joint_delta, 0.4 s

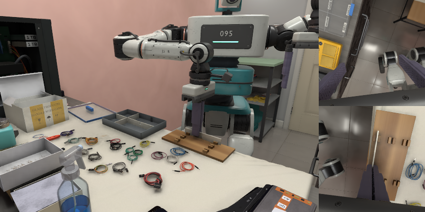R joints 83 27 -90 102 83 -88 12, 431 -79 29, 1 0 -100, 90 -45 1, 2. L joints -20 123 35 132 121 -78 54, 315 265 182, 0 0 -100, 0 -100 0, 128. Torso joints 268. Camera 1098 -43 331, -92 -23 -31, -24 97 0

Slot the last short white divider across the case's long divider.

R517503515506519481504498 L500500500500500500500500
